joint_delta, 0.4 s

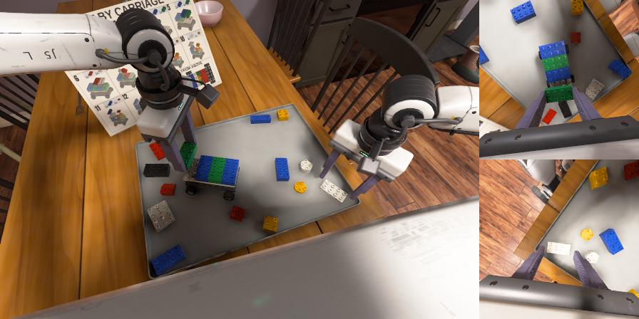R joints 65 78 -84 131 -106 80 -69, 315 -313 810, 0 0 -100, 84 55 0, 72. L joints 99 16 -106 93 -82 76 -42, 446 34 876, 0 0 -100, -89 46 0, 62. Torso joints 335. Base. Head -14 57. Camera 138 -17 1291, 53 -13 -84, -24 -97 0

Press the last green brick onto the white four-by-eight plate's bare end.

L478494483507479478558490 B500500500
